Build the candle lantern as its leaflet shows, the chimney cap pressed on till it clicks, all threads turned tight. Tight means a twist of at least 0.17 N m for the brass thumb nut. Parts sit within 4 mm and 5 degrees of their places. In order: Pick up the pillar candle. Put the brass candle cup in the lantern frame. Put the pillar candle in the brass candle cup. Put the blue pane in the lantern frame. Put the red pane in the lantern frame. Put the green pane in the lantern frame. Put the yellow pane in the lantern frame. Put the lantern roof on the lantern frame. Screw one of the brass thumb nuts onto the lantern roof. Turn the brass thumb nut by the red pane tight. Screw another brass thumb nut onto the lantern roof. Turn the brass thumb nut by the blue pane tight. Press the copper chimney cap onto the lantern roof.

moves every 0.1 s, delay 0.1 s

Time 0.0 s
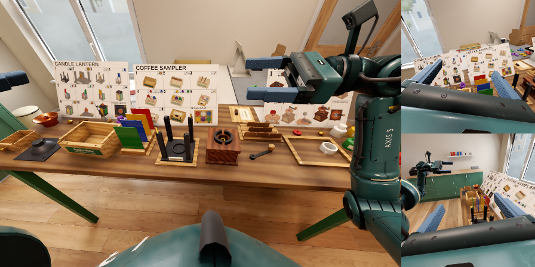C541 R522522320402507520518484597110e599583280 L408513314517506598591536482110e373570223

hold
R500497500 L500497500
R500491500e500491500 L500491500e500491500
R500482500e500482500 L500482500e500482500
R500476499e500476501 L500476500e499477501
R500474500e500475502 L500474500e498475503
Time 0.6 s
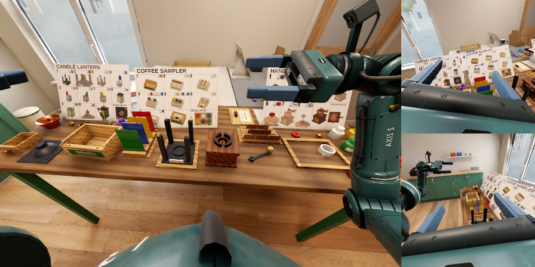C541 R522521320402507520518484597110e599584280 L408512314517506598591536482110e373571223

R500476500e500476502 L500476500e499476502
R500479500e500479500 L500479500e500479500
R500484500e500483497 L500483500e502483497
R500491500e500489496 L500491500e503490495
hold
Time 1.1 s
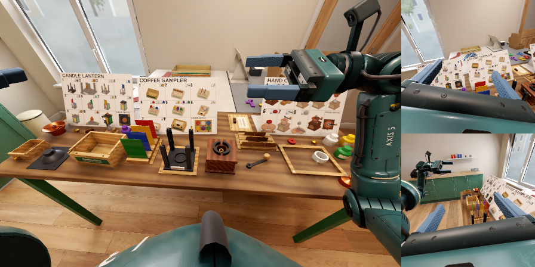C541 R522521320402507520518484597110e599583281 L408512314517506598591536482110e373570224

hold
hold
L500499500
hold
L501500501500501500500
L505501503499503500500
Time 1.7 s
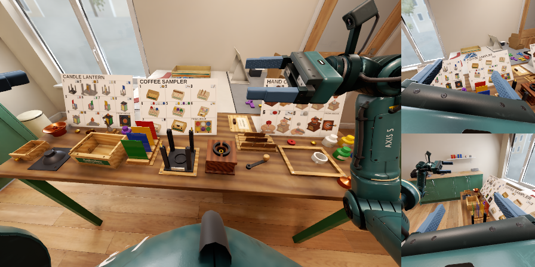C541 R522522320402507520518484597110e599583280 L408513314517506598591536482110e373570223

L512504507497506501500
L521507510495510501500e495491513
L528510513494514501500e494491517
L533512514493518502500e493487519
L538515514491520503500e492482521
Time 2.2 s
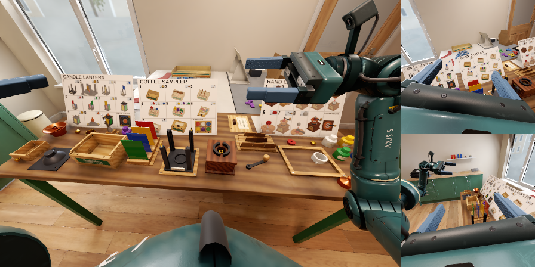C541 R522522320402507520518484597110e599583280 L416516318531513594587536466110e371567228

L541518513490521503500e493478524
L542520511489521503500e493475523
L541522509487521502500e493473522
L537522507487520502500e495469521
L532523506487518502500e497467520
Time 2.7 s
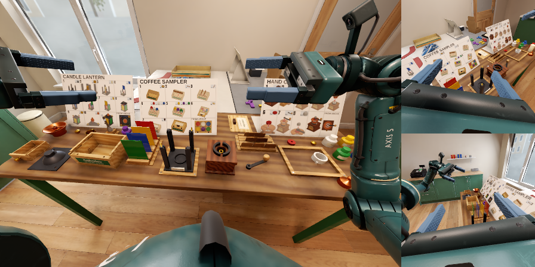C541 R522522320402507520518484597110e599583280 L438525325562532571565529430110e367555239

L526524506487515502500e499468518
L519523506488511502500
L513521506489508502500
R500500500 L507520506489506501500e503472509
L502518506491504501500e503474506
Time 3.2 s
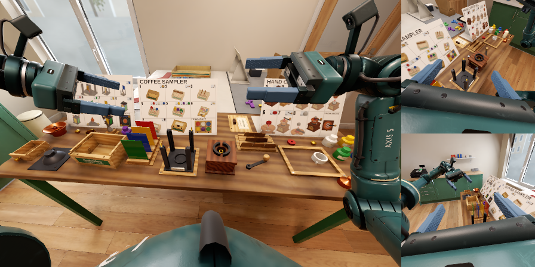C541 R522522320402507520518484597110e599583280 L451537329576548544544513411110e366537248

L498514507493501501500e503477503
L497511506494500501500e503480502
L497509505496500501500e503484502
L497506503497499500500e502491501
L498503501
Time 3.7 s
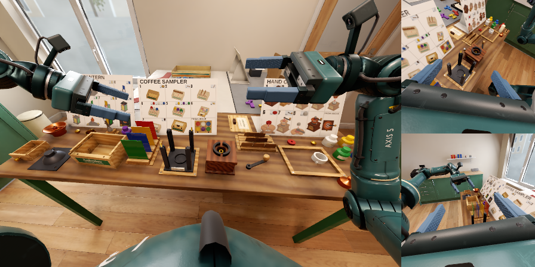C541 R522522320402507520518484597110e599583280 L451545332577554535540501408110e368526250

hold
hold
hold
R521510501498501494460 L483509501
R542521503495502487460 L465519502500500501500
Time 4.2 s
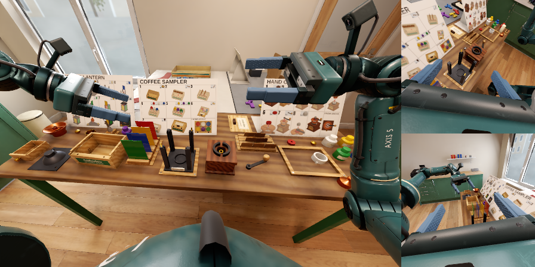C541 R523522320402508519518484597110e599583280 L449546332577554535541500409110e368525250

R551525503494503484460 L458523503
R550525503494502485460 L459523503500501501500e501554495
R551526503495502485500 L458525503e504545495
R551525503495502484500 L461523502e504531494
R552525502494503484500 L475515501
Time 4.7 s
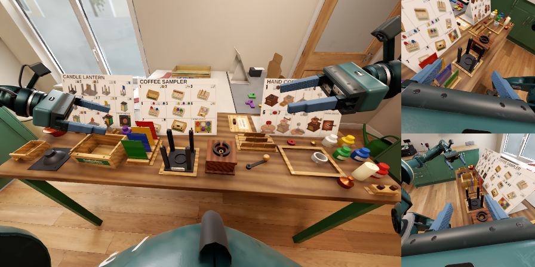C541 R550535322409536522519488597067e613577270 L427558334577554534541500409110e367552247

R552525502494503484500 L490506501
R552525503494502484500e519480482
R552525503494502484500e524471475 L500500500
R552524502494503484500e523469473
R553524502495503484500e519469476
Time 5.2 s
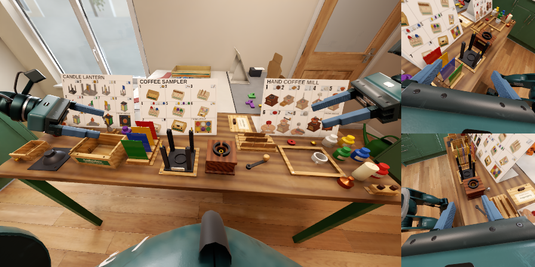C541 R577549323424562520520493598058e625567259 L423560334576555534541500409110e368556246

R552524502495502485500e514471482
R553524502494503484500e509477488
R553523502494503484500e505482494
R553524502495503484500e503487499
R553524502495503484500e502489500
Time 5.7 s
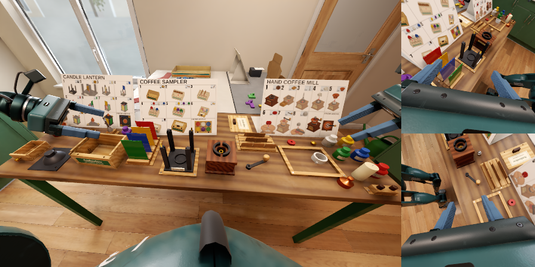C541 R606562325446583516523497597058e632554250 L423560334576555534541501409110e368556246

R552523502494503484500e501489502
R553522502494502484500
R553523502495502484500
R552523502495503485500
R553522502495503484500
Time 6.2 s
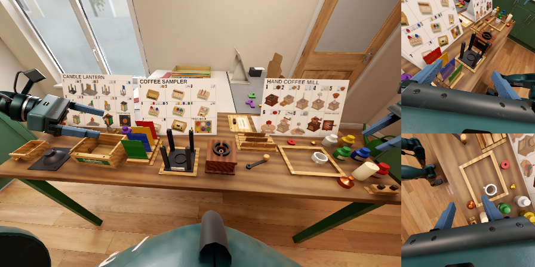C541 R634573325471595509527499596058e632549253 L423560334576555534541500409110e368556246

R553522503495502484500
R550523503495502484500
R541527503496502487500
R530532503497502490500
R516538503498501494500
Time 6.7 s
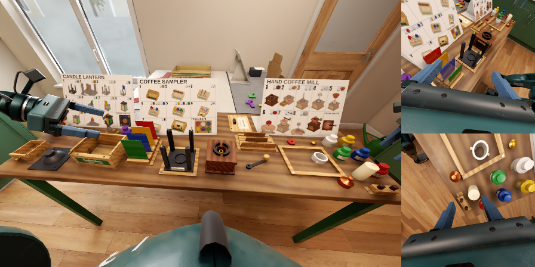C541 R659586326496600501531501595058e629549260 L423560334576555534541501409110e368556246

R506539502
R501526501
R500510501
hold
hold
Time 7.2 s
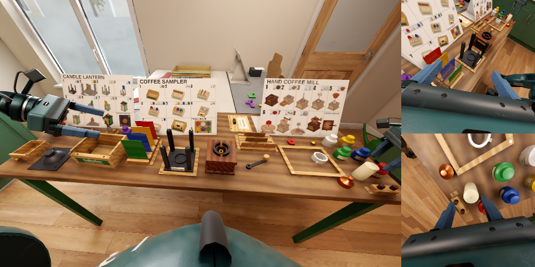C541 R662599326500600499532501595058e628553260 L423560334576555534541501409110e368556246

hold
R501513503
R503526505
R503532504
R501528502501500499500
R500516500
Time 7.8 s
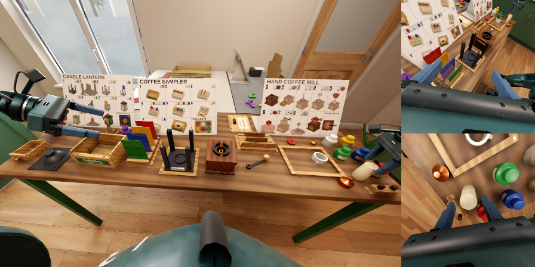C541 R663608328499600499532501595058e627555262 L423560334576555534541500409110e368556246

hold
hold
R500500500500500500460
R500500500500500500460
R500500500500500500460
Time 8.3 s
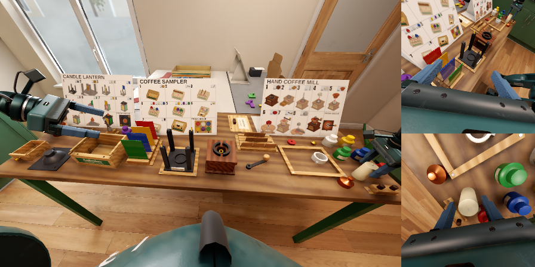C541 R663612328500600500532499595055e627557262 L423560334576555534541501409110e368556246

R500500500500500500460
R500500500500500500461
hold
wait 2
Le501504501
Le504514505
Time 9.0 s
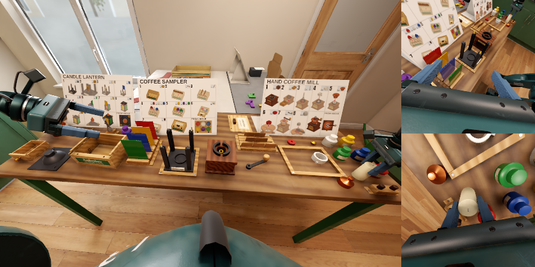C541 R663612328500600500532499595038e627557262 L423560334576555534541501409110e368556246

L500499500e507522508
Le510526512
L501500500e512528513
Le514528516
Le511520512
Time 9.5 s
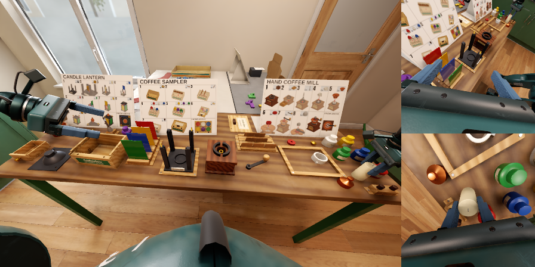C541 R663612328500600501532499595038e627557262 L423560334576555534541500409110e372568250

hold
hold
R500480500 L493503508495495503460
R500460500 L486507516490489507460
R500451500 L483509518489487508460
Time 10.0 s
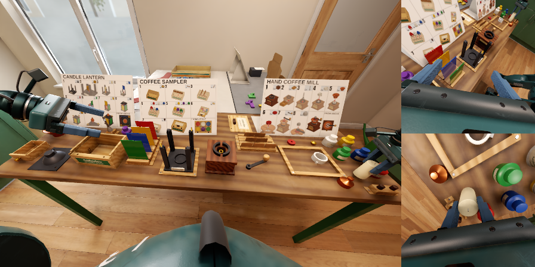C541 R663607328500600501532499595038e627556262 L421561336573559535545497411106e374571254

R499452500 L483509518489487508463
R497454499 L482509518489486508500
R493457499 L482508518489486509500
R487464497499499500500 L483508517489486508500
R481469496499498500500 L483508517489486508500
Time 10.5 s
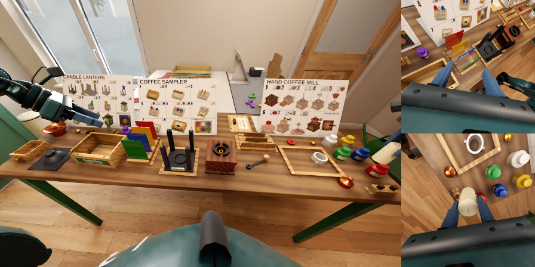C541 R661583328501600501532499595038e628548263 L412566346553576536567488427064e371559259

R473474495500497501500 L483508517489487508500
R466478494500497501500 L483507517489487509500
R460485493500497500500e507495482 L483508517489487509500
R454490492500496500500e507493482 L483508517489486509500
R450493490500496501500 L483507516489487508500
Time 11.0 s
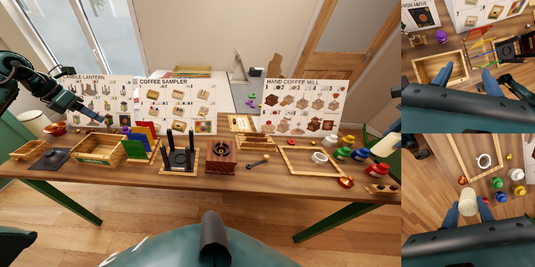C541 R644571324502600500526499596038e631545257 L403570355533590530584486448064e376558272

R448494490500496502500 L483507516489487508500
R449495491499496501500 L484508515489487509500e513489523
R448495491499496501500e501496498 L484507515489486509500e513485522
R447494491500495501500e500494501 L482506516489486509500e515482523
R448494490500496501500e499494504 L482507516489487508500e519483525
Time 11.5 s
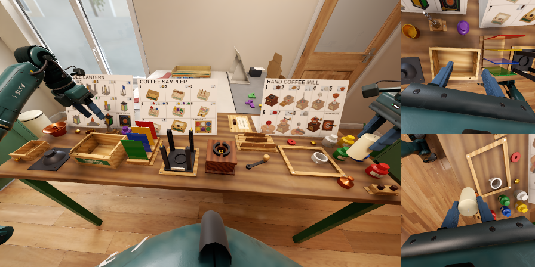C541 R617568319501600500519500598038e632544252 L394574363513598515596491474064e383553286

R447494491500496501500e498495509 L483506515489487508500e523483527
R448494491500496501500e497492512 L485506514490488508500
R448494491500495501500 L491503509494492506500
R447495491500495501500e494486517 L497501503e506496506
R447495490499496501500e492483520 Le500502500
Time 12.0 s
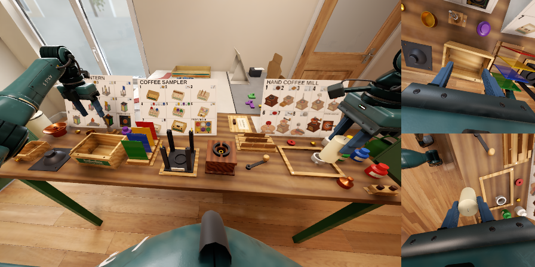C541 R590565313501600500511499599038e631541257 L387577369500600499600500494064e394545298

R451493491500497501500e491481519
R469496495500497501500
R489499498
hold
R500500500
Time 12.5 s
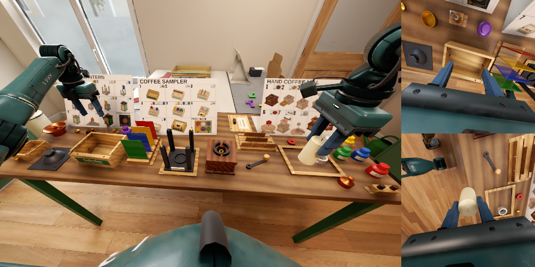C541 R574563310500600500506500600038e627533264 L387576369500600500600500494064e395545298

hold
B501503500
B503509500
B506515500
B509521500
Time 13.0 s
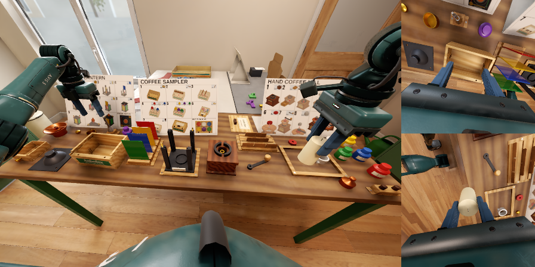C541 R574563310500600500506500600038e628533264 L387576369500600500600500494064e395545298

B511526500
B512530501
B513534501
L499501500 B513535500
B514536500
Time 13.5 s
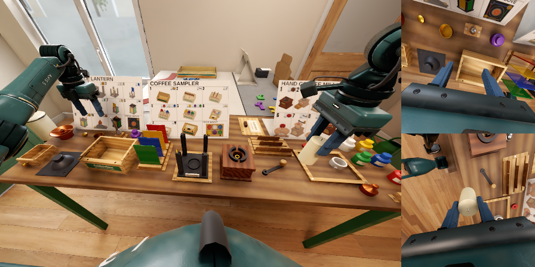C541 R574563310500600500506500600038e629533263 L387576369500600500600500494064e396545297

B514535500
B514534501
B512531501
R500499500 B510527500
B509522500
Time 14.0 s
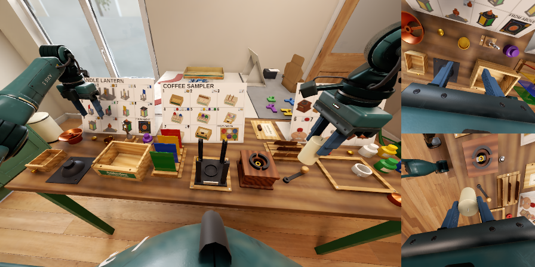C541 R574563310500600500506500600038e629533263 L387577369500600500600500494064e396545298

B507517500
B504511500
hold
hold
hold
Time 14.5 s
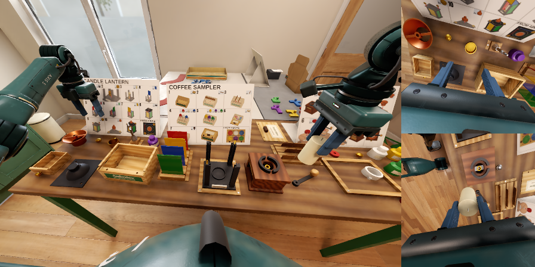C541 R574562310500600500506500600038e628533264 L387576369500600500600500494064e395545298

hold
hold
hold
hold
L500508500500508500500
L500517500500515500500
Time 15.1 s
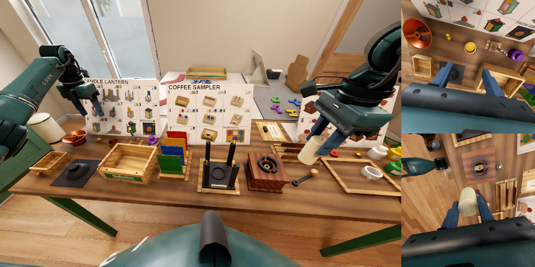C541 R574563310500600500506500600038e627533264 L387576369500600500600500494064e394545298

L499521500500518500500
L499520500500518500500
L500520500500519500500
L500520500500519500500
L500521500500518500500
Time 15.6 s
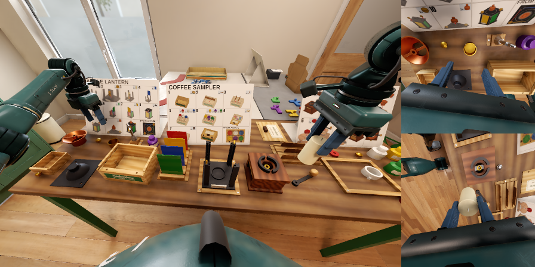C541 R574563310500600500506500600038e627533264 L387586369500600500593500463064e393549297

L500520500500518500500
L500520500499519500500
L499520500500518500500
L500521500500518499500
L499520500500518499500
